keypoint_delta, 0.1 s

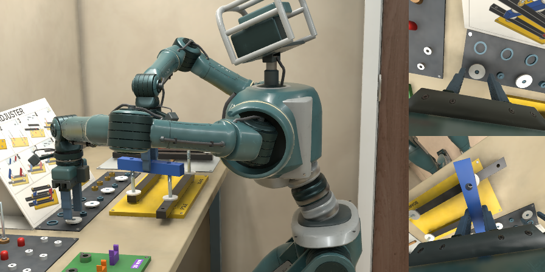R -151 391 1475, 0 100 0, -44 0 -90, 25. L -336 475 1367, 0 100 0, 18 0 98, 51. Base. Camera 516, 0 21 98, 100 2 0

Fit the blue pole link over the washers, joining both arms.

R500502500494499489505499511 L500500500501500504500500495
